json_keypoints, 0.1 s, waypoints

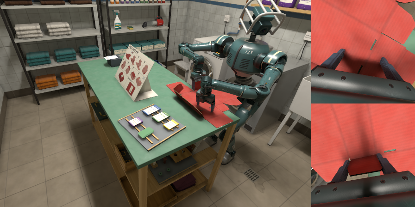R 367 -106 30, -5 13 -99, 100 -6 -6, 73. L 495 109 17, -27 -6 -96, -22 98 0, 100. Base. Camera 1299 750 697, -44 -69 -57, -85 52 4
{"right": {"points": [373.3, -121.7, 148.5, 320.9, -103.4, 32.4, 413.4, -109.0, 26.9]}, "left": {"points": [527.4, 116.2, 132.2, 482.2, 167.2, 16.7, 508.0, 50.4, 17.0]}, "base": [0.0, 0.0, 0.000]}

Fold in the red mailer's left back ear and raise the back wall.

{"right": {"points": [410.3, -122.5, 151.4, 337.9, -103.0, 48.9, 417.4, -108.4, 25.4]}, "left": {"points": [528.1, 117.1, 119.0, 482.9, 168.0, 3.5, 508.1, 50.8, 4.2]}, "base": [0.1, 0.1, 0.000]}
